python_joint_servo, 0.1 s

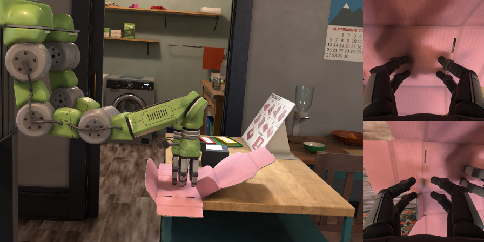R joints -7 7 64 39 61 -142 -29, 564 -117 917, 0 10 -99, -5 99 10, 30, tips 18 -23 147, 18 23 147, -18 23 147, -18 -23 147. L joints -17 10 47 52 54 -140 -20, 548 51 868, 1 0 -100, 1 100 0, 59, tips 18 37 147, 18 -38 147, -18 -38 147, -18 38 146. Torso joints 693. Base. Camera 459 -1463 1364, 5 98 -18, 100 -4 6
right.servo_j([-0.114, 0.124, 1.123, 0.678, 1.072, -2.476, -0.502])
right.gripper.move(0.030)
right.move_thumb(0.018, -0.023, 0.147)
right.move_index(0.018, 0.023, 0.147)
right.move_middle(-0.018, 0.023, 0.147)
right.move_ring(-0.018, -0.023, 0.147)
left.servo_j([-0.300, 0.180, 0.812, 0.911, 0.939, -2.436, -0.348])
left.gripper.move(0.059)
left.move_thumb(0.018, 0.037, 0.147)
left.move_index(0.018, -0.038, 0.147)
left.move_middle(-0.018, -0.038, 0.147)
left.move_ring(-0.018, 0.038, 0.146)
torso.move(0.693)
base.move(0.000, 0.000, 0.000)

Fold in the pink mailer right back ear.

right.servo_j([-0.099, 0.244, 1.017, 0.638, 1.051, -2.442, -0.585])
right.gripper.move(0.029)
right.move_thumb(0.018, -0.023, 0.146)
right.move_middle(-0.018, 0.023, 0.146)
left.servo_j([-0.300, 0.187, 0.769, 0.914, 0.909, -2.395, -0.377])
left.gripper.move(0.057)
left.move_index(0.018, -0.037, 0.148)
left.move_middle(-0.018, -0.037, 0.147)
left.move_ring(-0.018, 0.032, 0.147)
torso.move(0.692)
